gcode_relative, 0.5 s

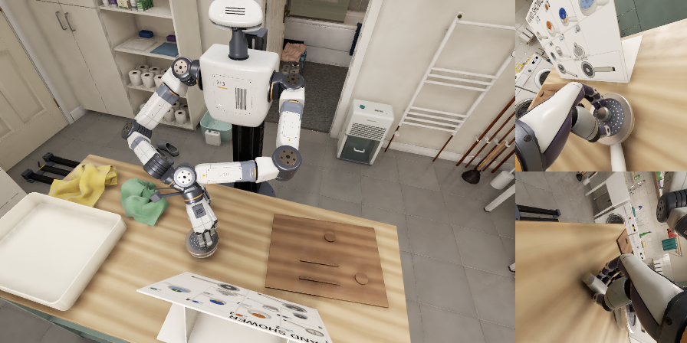R 500 -21 17, 34 25 -91, -40 91 10, 22, tips 15 27 124, 21 63 125, 4 65 125, -13 61 122, -27 61 109. L 633 50 60, 0 0 -100, -70 -71 0, 39, tips 15 -20 124, 24 -74 126, 6 -74 125, -10 -40 66, -21 -39 59. Base. Camera 1016 312 845, -67 -15 -73, -25 97 4

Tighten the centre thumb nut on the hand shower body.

T1 G91 G1 X0.0 Y0.0 Z0.0 A0.0 B0.0 C0.0 S6.3
T2 G91 G1 X-1.4 Y2.7 Z-0.9 A-0.1 B-0.1 C2.8 S22.0
T2 M100 (thumb) 0.2 -6.6 0.0
T2 M100 (index) 0.1 12.1 0.1
T2 M100 (middle) 0.0 9.7 0.1
